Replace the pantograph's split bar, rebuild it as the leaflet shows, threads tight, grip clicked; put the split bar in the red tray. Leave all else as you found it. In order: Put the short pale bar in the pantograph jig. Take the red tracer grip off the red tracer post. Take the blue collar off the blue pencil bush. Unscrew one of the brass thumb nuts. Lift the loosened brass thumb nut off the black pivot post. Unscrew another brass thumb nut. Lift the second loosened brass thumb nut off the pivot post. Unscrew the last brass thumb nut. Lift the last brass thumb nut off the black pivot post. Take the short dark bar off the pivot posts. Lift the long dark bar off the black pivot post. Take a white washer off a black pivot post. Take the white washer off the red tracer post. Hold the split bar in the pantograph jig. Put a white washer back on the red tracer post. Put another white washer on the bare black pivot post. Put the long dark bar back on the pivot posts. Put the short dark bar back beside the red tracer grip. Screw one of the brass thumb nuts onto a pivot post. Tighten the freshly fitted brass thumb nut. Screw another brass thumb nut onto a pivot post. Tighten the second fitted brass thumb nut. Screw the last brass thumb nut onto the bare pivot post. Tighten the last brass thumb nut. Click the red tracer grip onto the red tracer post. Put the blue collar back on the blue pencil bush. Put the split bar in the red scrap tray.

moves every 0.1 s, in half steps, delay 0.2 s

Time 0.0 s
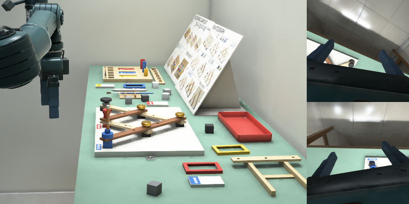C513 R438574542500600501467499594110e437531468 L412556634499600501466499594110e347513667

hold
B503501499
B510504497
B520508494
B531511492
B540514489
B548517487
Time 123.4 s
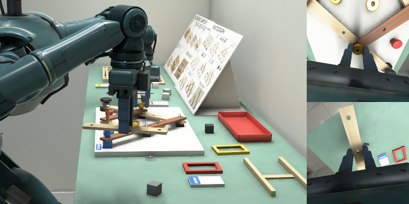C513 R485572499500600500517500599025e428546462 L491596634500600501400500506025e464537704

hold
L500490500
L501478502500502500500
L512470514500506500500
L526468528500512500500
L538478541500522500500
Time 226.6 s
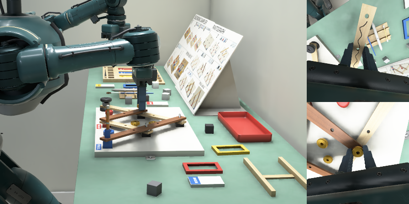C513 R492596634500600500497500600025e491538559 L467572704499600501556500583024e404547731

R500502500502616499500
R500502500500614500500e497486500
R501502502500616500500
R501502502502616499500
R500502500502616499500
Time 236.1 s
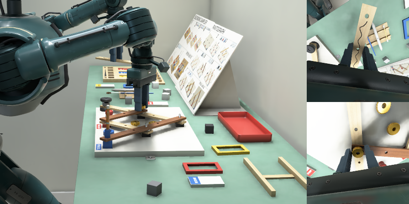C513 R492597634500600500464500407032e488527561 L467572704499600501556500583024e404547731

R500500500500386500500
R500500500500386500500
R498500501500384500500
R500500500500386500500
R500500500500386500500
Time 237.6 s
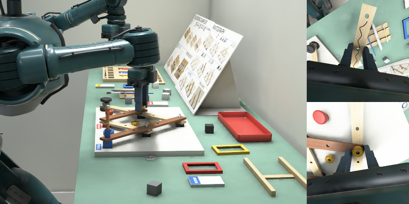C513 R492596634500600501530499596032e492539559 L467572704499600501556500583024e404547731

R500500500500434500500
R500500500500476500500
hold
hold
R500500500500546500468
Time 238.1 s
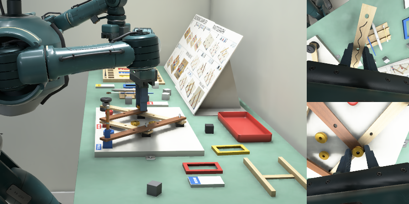C513 R492596634500600500468499595032e492540559 L467572704499600501556500583024e404547731

R500502500500590500500
R500502500500606500500e498486501
R500502500500606500500
R500502500500608500500
R500502500500608500500
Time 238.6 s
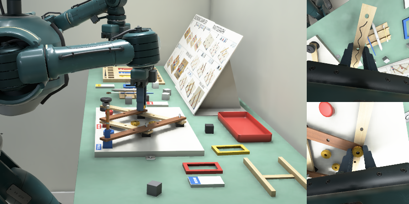C513 R492596634500600500530500595025e492539559 L467572704499600501556500583024e404547731

R500502500500608500500
R500502500500608500500
R500502500500606500500
R500502500500606500500
R500502500500606500500
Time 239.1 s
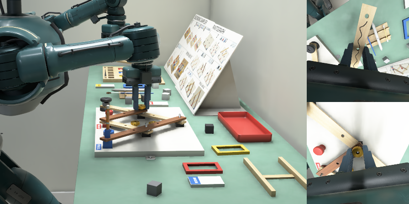C513 R492596634500600500597500525025e491536559 L467572704499600501556500583024e404547731

R500502500500606500500e495482504
R500502500500590500500
R500502500500576500500
R500502500500570500500
R501502502500568500500
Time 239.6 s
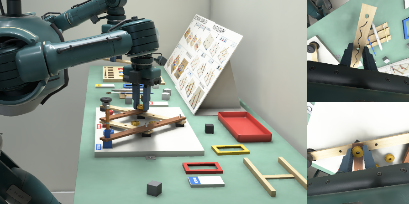C513 R492596634500600500579500438025e490533559 L467572704499600501556500583024e404547731

R501502502500568500500
R502502499500568500500
R502502499500568500500
R502502499500568500500
R502502499500566500500
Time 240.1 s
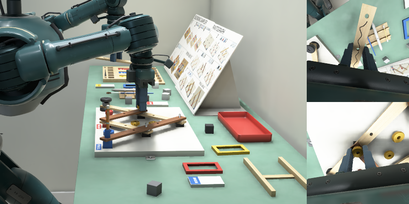C513 R492596634500600500526500403025e490530560 L467572704499600501556500583024e404547731

R502502499500566500500
R502502499500568500500
R502502499500570500500
R502502499500568500500
R502502499500564500500
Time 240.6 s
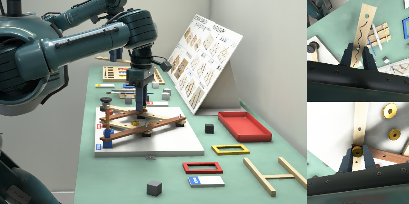C513 R491596634499600500464500407025e489528560 L467572704499600501556500583024e404547731

R502502499500550500500
R502502499499532498500
R500502500499524498500
R500500500500494500500
R500500500501484502500
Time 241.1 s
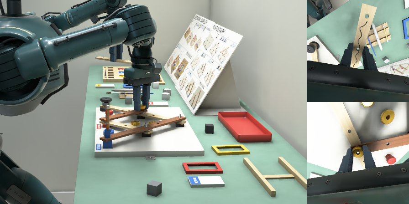C513 R492596634500600500427500432024e488525561 L467572704499600501556500583024e404547731

hold
hold
hold
R500500500500498500513
hold
hold
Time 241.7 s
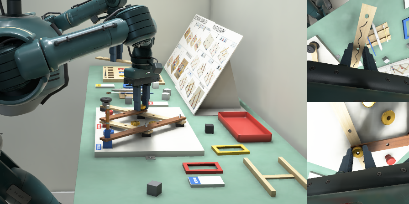C513 R492596634500600500430500429024e488525561 L467572704499600501556500583024e404547731

hold
R500494500
R500476500
R503462495500490500500
R507462484500464500500
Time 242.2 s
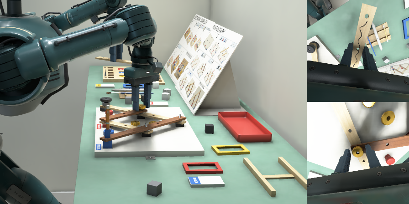C513 R492595634500600500430500428037e488525561 L467572704499600501556500583024e404547731

R511470472500436500500
R512484468500414500500
R511496470498404501500
R511502472498400501500
R510500475500398500500
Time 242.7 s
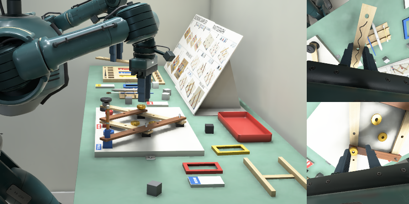C513 R494588628500600500476500403037e489523554 L467572704499600501556500583024e404547731

R510500475500398500500
R510500475500400500500
R509502474500400500500
R510500475500400500500
R510500475500402500500
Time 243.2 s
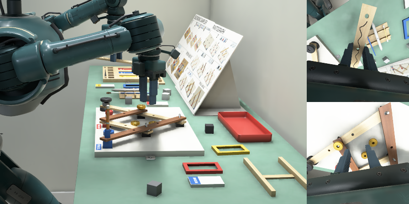C513 R497588621500600500565500424037e492528547 L467572704499600501556500583024e404547731

R511500472498402501500
R511500472498404501500
R511500472500414500500
R507500478500438500500
R505500485500460500500
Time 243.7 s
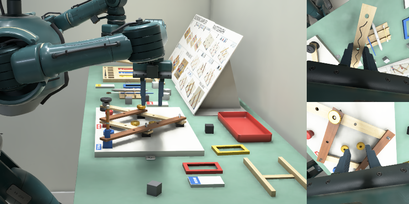C513 R500588613500600500600500505037e493532540 L467572704499600501556500583024e404547731

hold
R500500497
hold
hold
R502516499
R500534497
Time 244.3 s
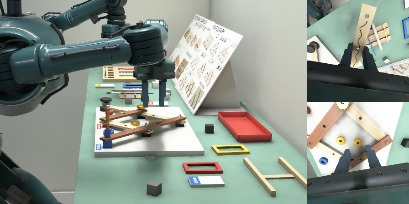C513 R501588611500600500596500529037e493534536 L467572704499600501556500583024e404547731

R500554497
R499560498500498500500
R499552498
R500534500
R500516500
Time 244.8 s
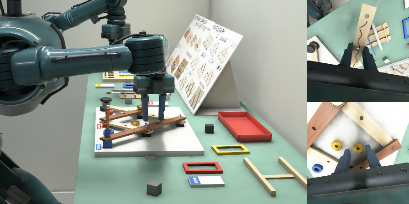C513 R501600610500600500596500529037e494539536 L467572704499600501556500583024e404547731

hold
hold
hold
R500500500500500500483
hold
hold
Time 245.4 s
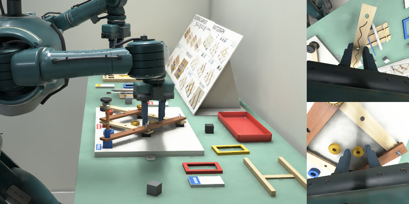C513 R501603610500600500596500529037e494541536 L467572704499600501556500583024e404547731

hold
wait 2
R500492500
R500476500
R501460502500488500500
R503448500500466500500
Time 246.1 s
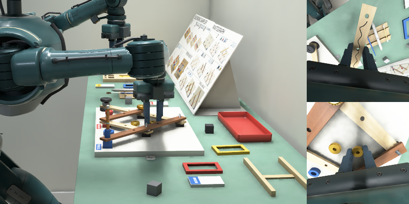C513 R501602610500600500596500530025e494541536 L467572704499600501556500583024e404547731

R506448500500442500500
R511460501498422501500
R520474504498412501500
R524484506500408500500
R526490506500408500500
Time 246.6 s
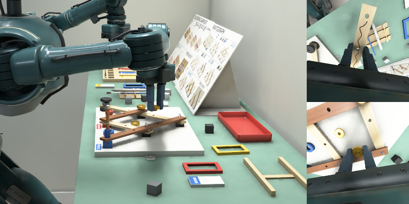C513 R502590610500600500570500571025e494536536 L467572704499600501556500583024e404547731

R528496505500408500500
R528500505502406499500
R528500505502408499500
R528500505500408500500
R531500505500406500500
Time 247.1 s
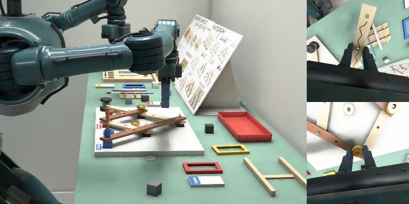C513 R510588612500600501491499600025e494538538 L467572704499600501556500583024e404547731

R535500507500408500500
R538502507500414500500
R529510507500436500500
R517522504500468500500
R507524502
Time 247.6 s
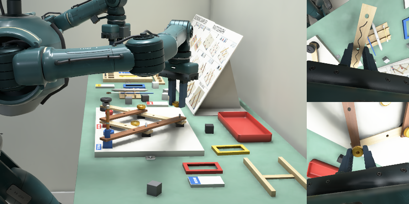C513 R519588614499600501421499561025e494540542 L467572704499600501556500583024e404547731

hold
R500502500
hold
R500500500500498500500
hold
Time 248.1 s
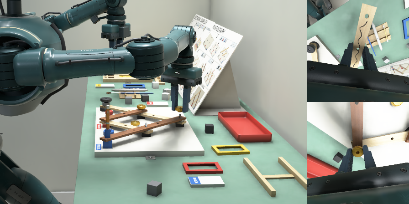C513 R520592614500600501416499555025e494542544 L467572704499600501556500583024e404547731

hold
R500502500
R500506500
R500510500500498500500
R500510500
R500510500
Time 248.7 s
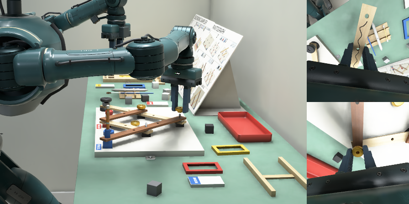C513 R520592614500600501416499554025e494543544 L467572704499600501556500583024e404547731

R500510500
R500508500
R502504499
hold
hold
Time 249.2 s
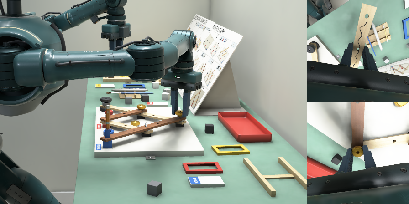C513 R520595614500600501415499553025e494544544 L467572704499600501556500583024e404547731

R500500500
R500500500500526500500
R500500500499574498500
R500500500500606500500e499488498
R500500500500618500500
R500500500500620500500
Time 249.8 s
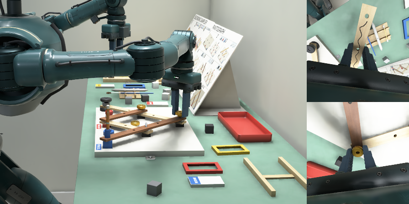C513 R521595614500600501431499572025e494544544 L467572704499600501556500583024e404547731

R500500500500616500500
R500500500500616500500
R498500501500618500500
R498500501500620500500
R498500501502616499500
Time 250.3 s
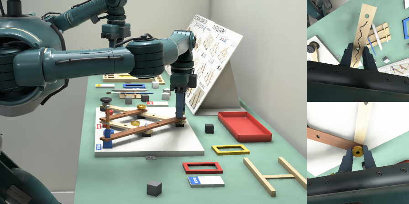C513 R521595614500600500533500594025e494542544 L467572704499600501556500583024e404547731

R498500501502618499500
R500500500500618500500
R501500502500618500500
R501500502500616500500
R501500502502618499500
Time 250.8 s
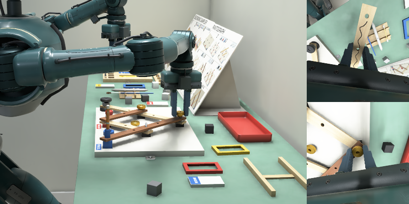C513 R520595614500600500599500512025e494541544 L467572704499600501556500583024e404547731

R500500500502620499500
R500500500500618500500
R501500502500618500500
R501500502500618500500e498486501
R501500502500620500500
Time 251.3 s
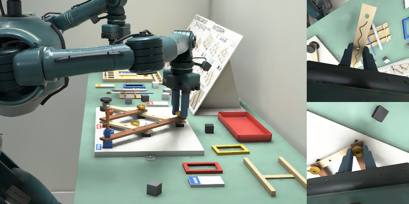C513 R520595614499600501555501417025e494540544 L467572704499600501556500583024e404547731

R500500500500618500500
R500500500500618500500
R500500500500618500500
R500500500500618500500
R500500500500618500500
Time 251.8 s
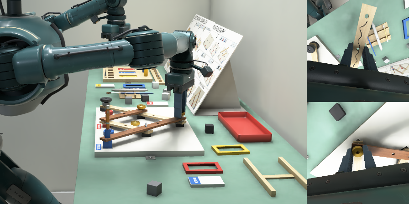C513 R520595614499600501451501413025e494537544 L467572704499600501556500583024e404547731

R502500499500618500500
R502500499500592500500
R500500500500544500500
hold
hold
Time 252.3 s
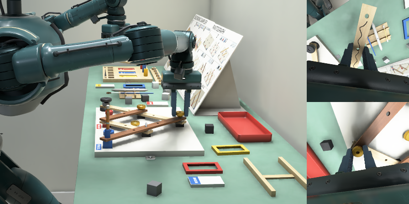C513 R520595614500600501400500498025e493534544 L467572705499600501556500583024e404547731

R500500500500452500510
R500500500500402500507
R500500500500386500500
R500500500500384500500
R500500500500384500500
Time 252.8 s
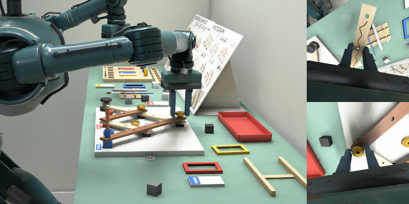C513 R520595614500600501405500468035e493535544 L467572704499600501556500583024e404547731

R500500500500382500500
R500500500500382500500
R500500500500384500500
R500500500500382500500
R500500500500382500500
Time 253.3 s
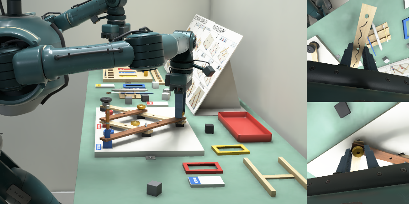C513 R520595614499600501485501401032e494538544 L467572704499600501556500583024e404547731

R500500500500384500500
R500500500500382500500
R500500500500384500500
R500500500500382500500
R500500500500382500500
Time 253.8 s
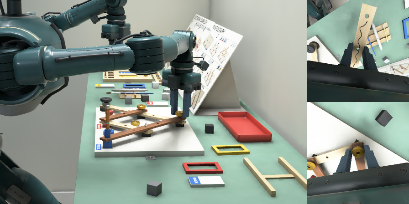C513 R520595614499600500582500442032e494540544 L467572704499600501556500583024e404547731

R500500500500384500500
R500500500501382502500
R500500500501382502500
R502500499500382500500
R500500500500382500500
